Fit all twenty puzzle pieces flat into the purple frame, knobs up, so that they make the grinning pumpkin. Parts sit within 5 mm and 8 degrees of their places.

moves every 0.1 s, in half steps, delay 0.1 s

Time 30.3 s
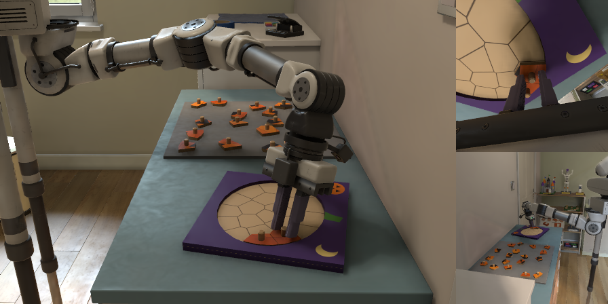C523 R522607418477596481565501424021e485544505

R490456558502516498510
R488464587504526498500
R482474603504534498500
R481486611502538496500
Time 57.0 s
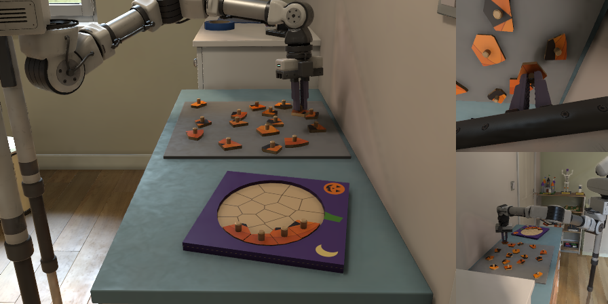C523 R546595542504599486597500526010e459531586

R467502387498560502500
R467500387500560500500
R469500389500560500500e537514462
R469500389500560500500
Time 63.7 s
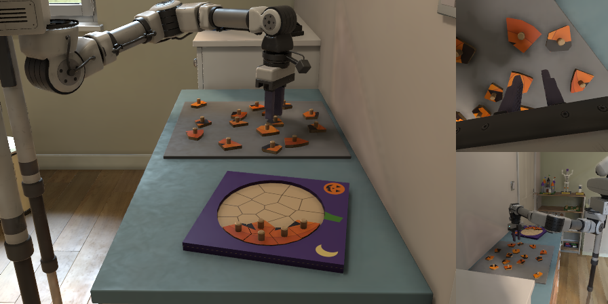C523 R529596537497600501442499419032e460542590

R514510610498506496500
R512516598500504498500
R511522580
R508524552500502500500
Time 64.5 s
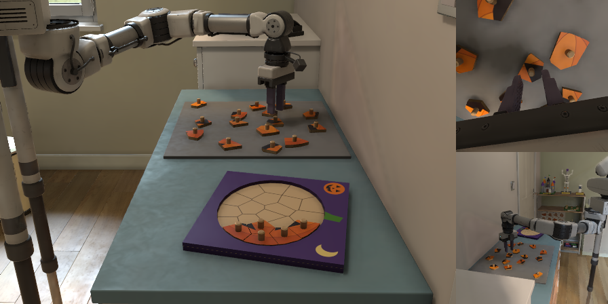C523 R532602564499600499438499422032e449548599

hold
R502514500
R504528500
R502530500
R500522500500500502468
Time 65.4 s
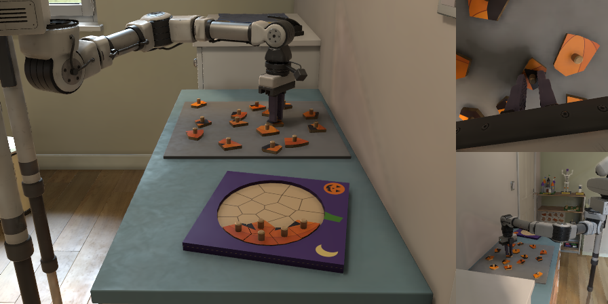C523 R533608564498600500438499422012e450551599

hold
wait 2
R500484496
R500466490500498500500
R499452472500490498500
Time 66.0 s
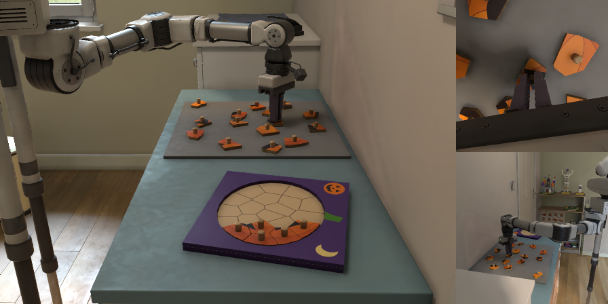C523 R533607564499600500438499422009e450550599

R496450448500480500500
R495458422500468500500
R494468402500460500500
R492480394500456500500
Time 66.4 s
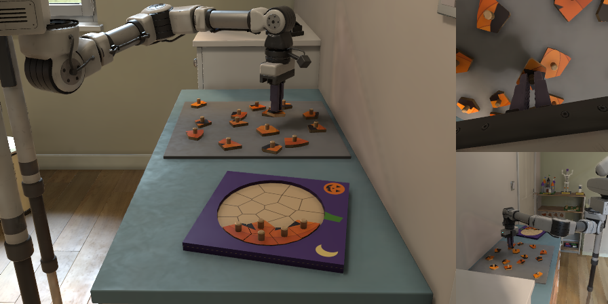C523 R532597554499600500449499414009e453544596

R492490392500456500500
R494498392500454500500
R494500392500454500500e544494454
R492500392500454498500
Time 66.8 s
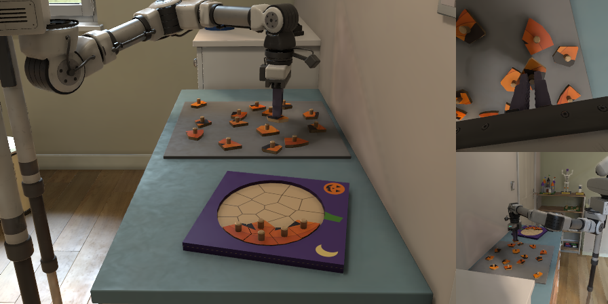C523 R530595531499600500480500402009e461540588

R492502390500454498500
R492500390500454500500
R494500392498454500500
R494500394498454500500
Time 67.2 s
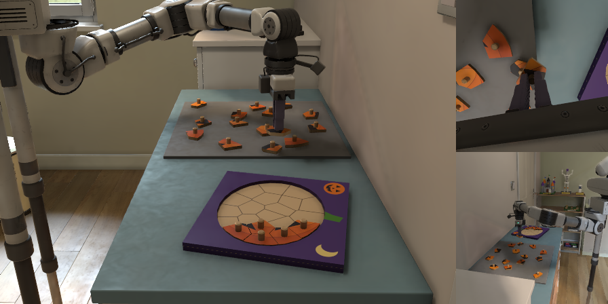C523 R528595508499600500513500401009e470538576

R494500392500456500500
R492500390500456498500
R492500390500454498500
R494498392500454500500
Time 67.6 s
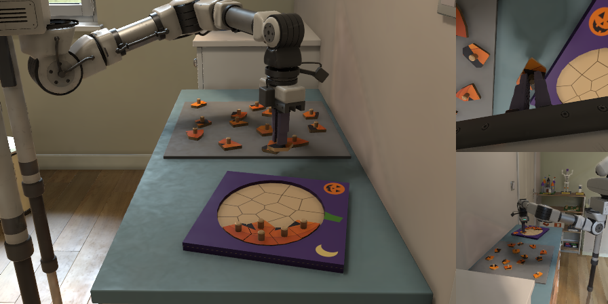C523 R527595485499600500545500411009e478535561

R494500392500454500500
R492500392500454498500
R492502392498456498500
R494506392498456500500
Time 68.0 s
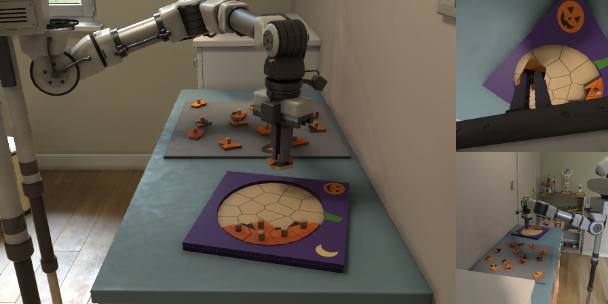C523 R525595462499600501572501431009e483533541

R494512394500456500500
R494520406500460500500
R495528422500466498500
R496532446498476498500
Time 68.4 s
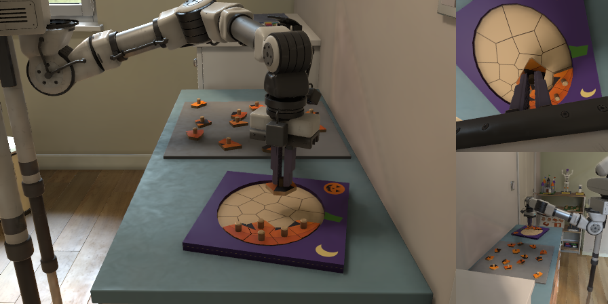C523 R523597439499600500590501457010e485535521

R497532466498486500500
R499524484
R500516494500498500500
R500508498
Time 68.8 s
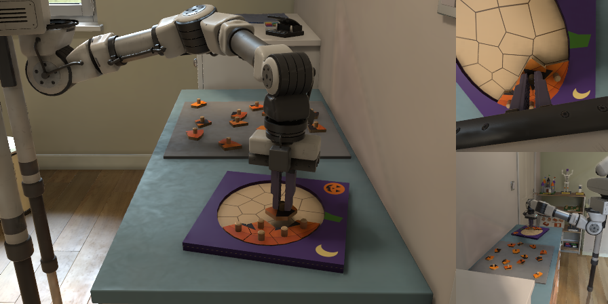C523 R523604431499600500595501468010e486539513

R500502500
hold
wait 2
R500500500
R498504500
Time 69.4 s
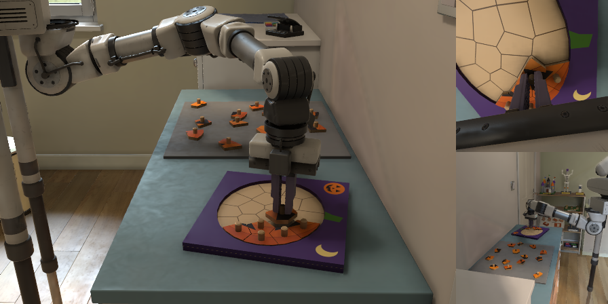C523 R523605431499600500595501468010e486539513

R498508500
R498510500
R500510498
R500510498
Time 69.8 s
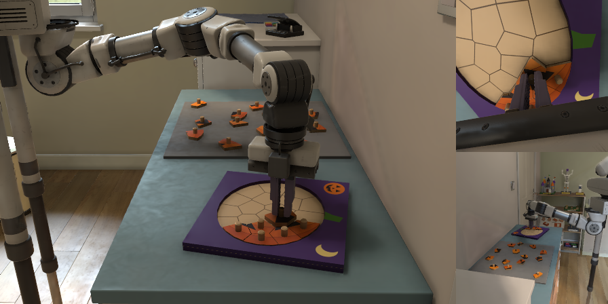C523 R522606431499600500595501468010e486540513

R500510498
hold
hold
hold
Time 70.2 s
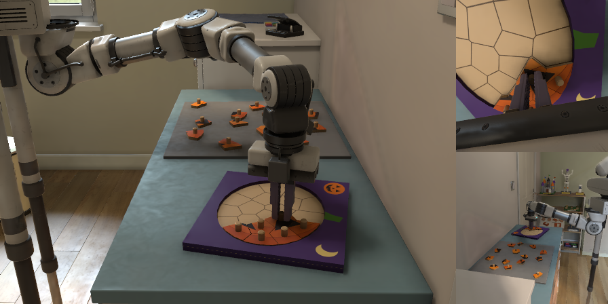C523 R522608431499600500595501468010e486541513

R502502500500502500512
hold
R500500500500500500500
hold
hold
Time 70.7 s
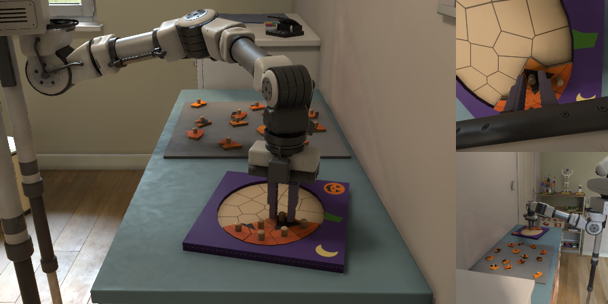C523 R522608430499600500595501468022e486541513

hold
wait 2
R500482504
R500466510
R499454532500504500500
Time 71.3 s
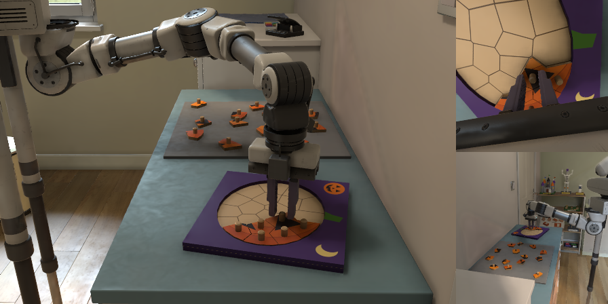C523 R523606431499600500595501468022e486540513

R498456558500510500510
R499464584500516500500
R498474600500520500500
R498486608500524500500
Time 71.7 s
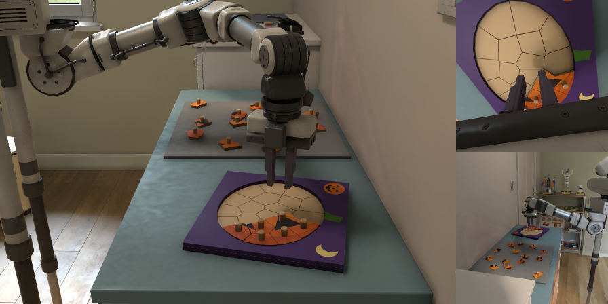C523 R522597445500600499592500460022e485534525

R498494610500524502500e486496601
R498500610502522502500e482502597
R498500610502522502500
R498500610500524500500
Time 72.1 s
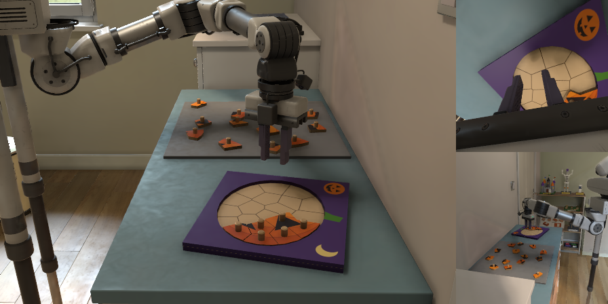C523 R522596468500600500583500445032e482532546

R498500610500524500500
R498500610500524502500
R498500608502522502500
R498502610502522500500
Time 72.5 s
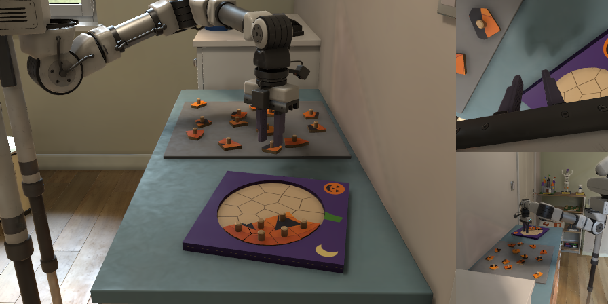C523 R522596492500600499572500431032e474532566

R498500610500522500500
R498500610500524500500
R500500608500524500500
R498500608500522502500
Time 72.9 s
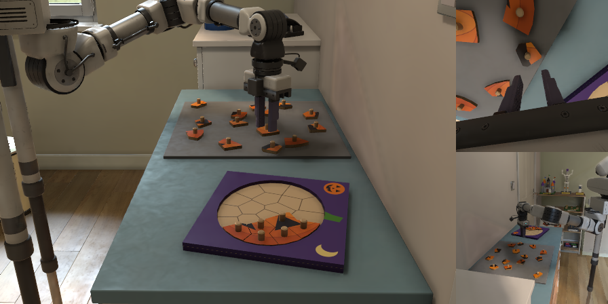C523 R522596515500600499559499420032e464533582

R498500610500522502500
R498500610502524500500e448518550
R500500610502524500500
R498500610500522500500
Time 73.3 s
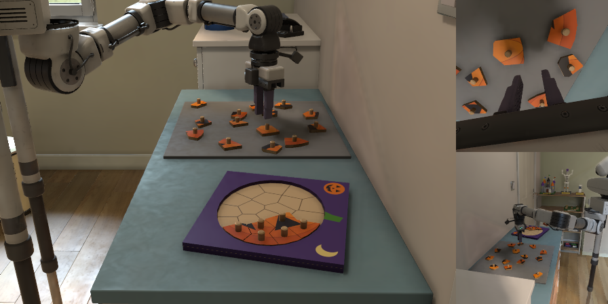C523 R522596539500600500545500411032e452536594

R498500610500522500500
R498498610500524500500
R500500608500524500500
R500500610502522500500
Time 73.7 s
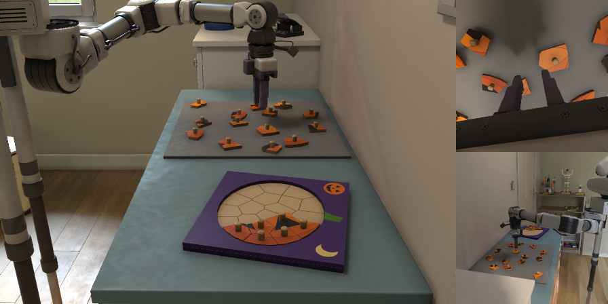C523 R522595562500600499529499404032e442539602

R500502610502522500500
R498504610500524500500
R498510606500522500500
R500518594502516500500
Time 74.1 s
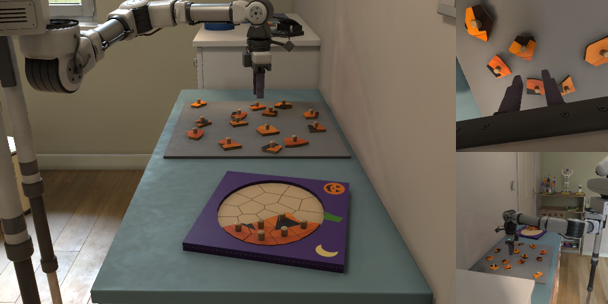C523 R522596586500600499512499401032e434542606

R499524576502510500500
R500524548
R499520526
R500512510
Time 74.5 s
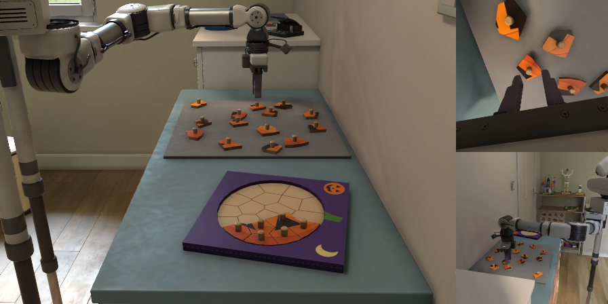C523 R522601600500600499506500400032e432546608

hold
hold
hold
R500514500
R502528500498500498500
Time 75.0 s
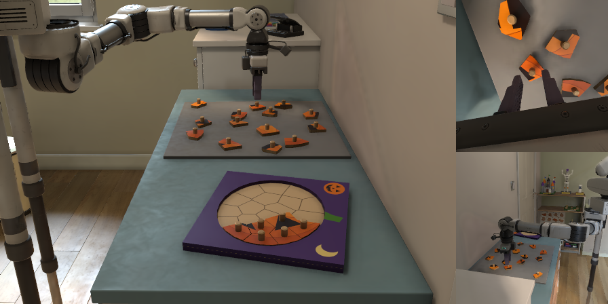C523 R522602600500600500506500400032e432546608

R502530500
R500524500
hold
R500504500
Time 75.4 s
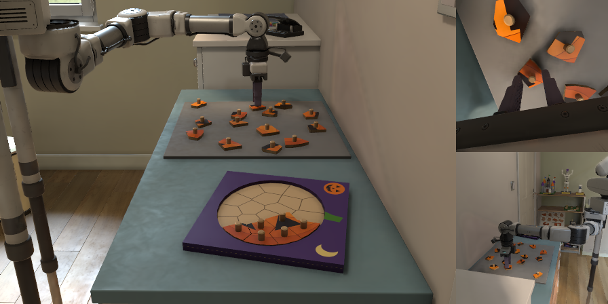C523 R522608600500600499506499400032e431549609

hold
R500500500500500500468
hold
R500502500
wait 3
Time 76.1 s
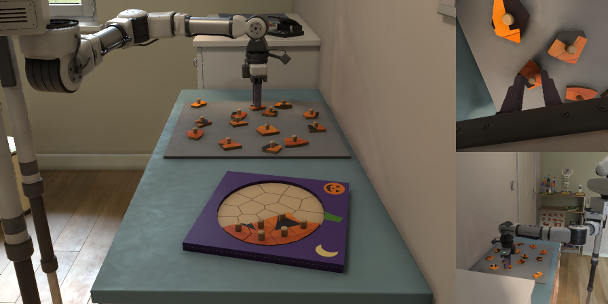C523 R522608600500600499506499400020e431550609

hold
hold
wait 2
R500482496
R500464490
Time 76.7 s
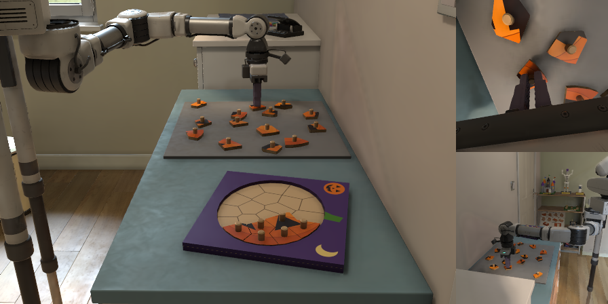C523 R522608600500600499506499400009e431550609

R497452472500508500500
R492452448500516500500
R489458422500524500500
R488468404500530502500
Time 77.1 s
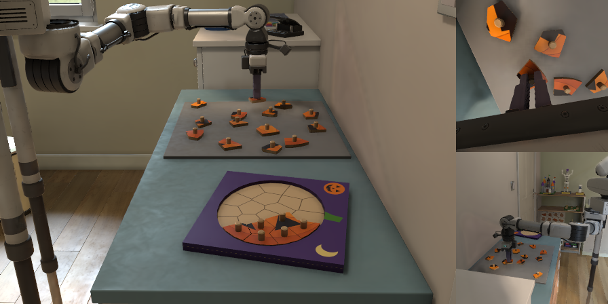C523 R521599594501600499501499400009e431545608

R488482394500534502500
R486492390500536502500e522500491
R486498390498536500500
R486500390498534500500
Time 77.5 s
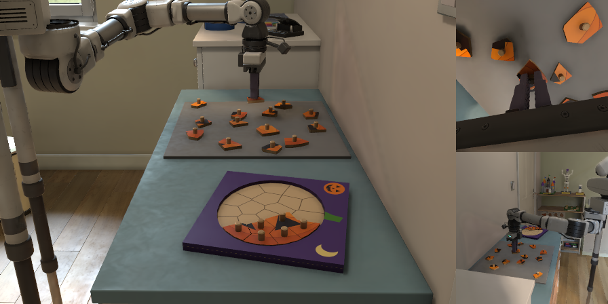C523 R518595573500600500477500403009e434542606

R486500390500534500500
R486500390500536500500
R486500392498536502500
R488502392498534502500
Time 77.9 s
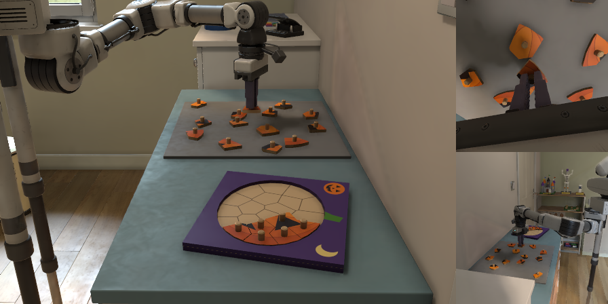C523 R515595550500600500452500412009e442542603

R488502392500534500500
R486500392500534500500
R486500390500536500500
R486500392500536500500
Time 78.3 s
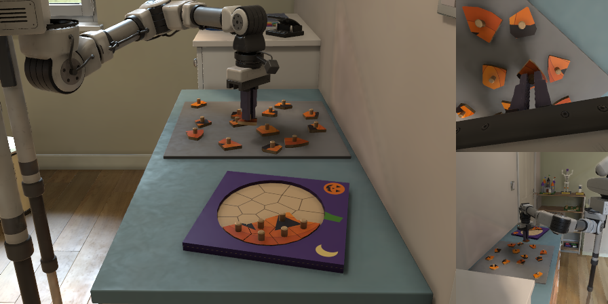C523 R512595527499600500432499427009e453541595

R486500392500534500500
R486500392498534500500
R488500390498534500500
R488500392500534500500
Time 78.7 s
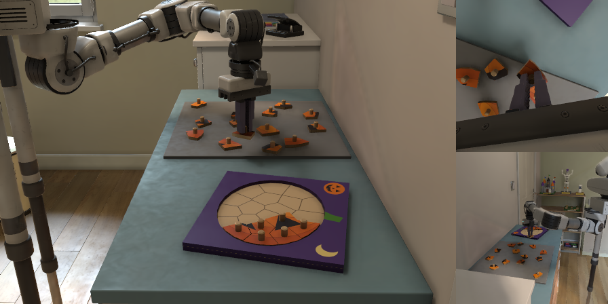C523 R509595503499600500415500447009e466540583

R486500392500536500500
R486500392500536500500
R486500392498534500500
R488500390498534500500
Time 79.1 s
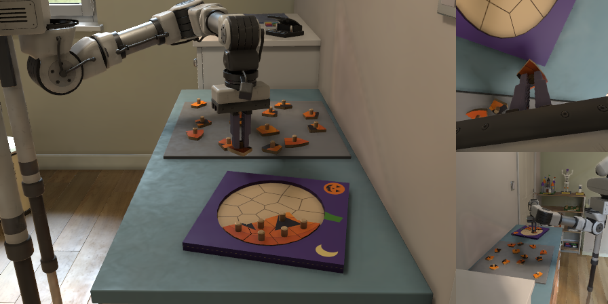C523 R506595480499600500404499471009e477540565

R488500390500534500500
R488500392500536498500
R488506392500536498500
R486512394498534500500
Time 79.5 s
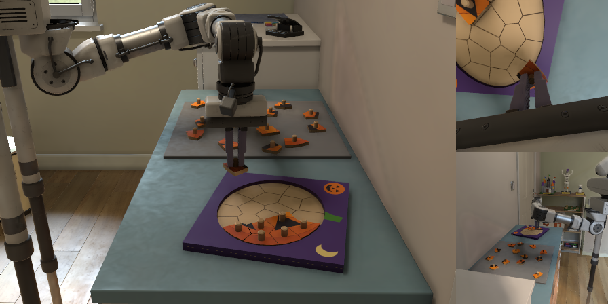C523 R503595457499600501400499497009e485540545

R488522406498530500500
R491530422500524500500
R494532446500518498500
R495530466498512498500
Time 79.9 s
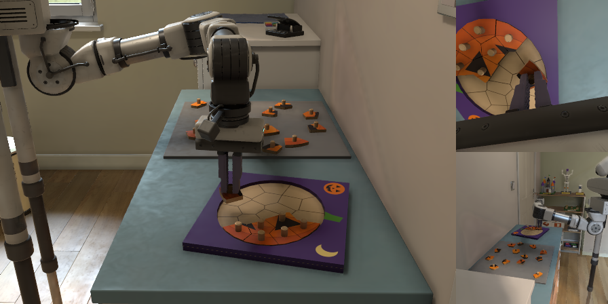C523 R500599437499600501402499519009e488544526

R497524484498506500500
R500516494
R500508500
hold
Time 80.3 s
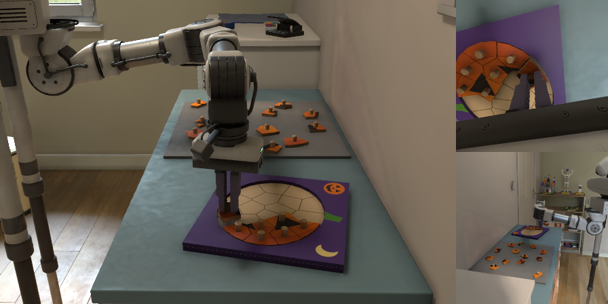C523 R499605432499600500403499525009e488547522

hold
R500500500
hold
R500504500
R498508500
R498512500
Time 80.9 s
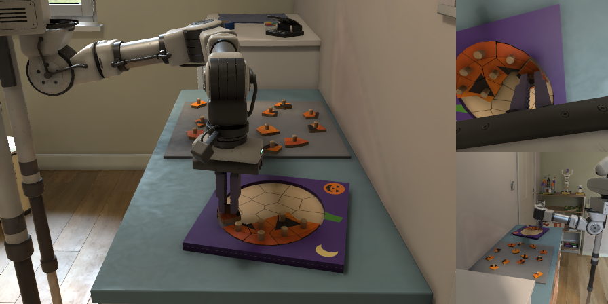C523 R499605432499600500403499524009e488547522

R500512500
R500512498
R500510498
hold
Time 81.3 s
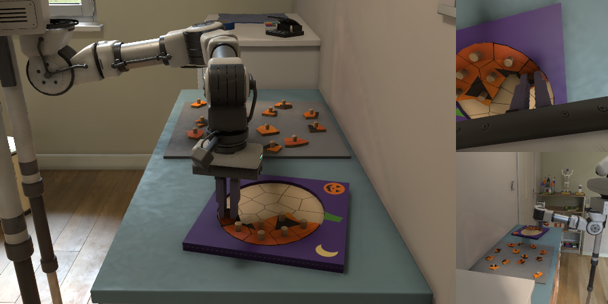C523 R499608432499600500403499524009e488548522

hold
R500502500500500500513
hold
hold
hold
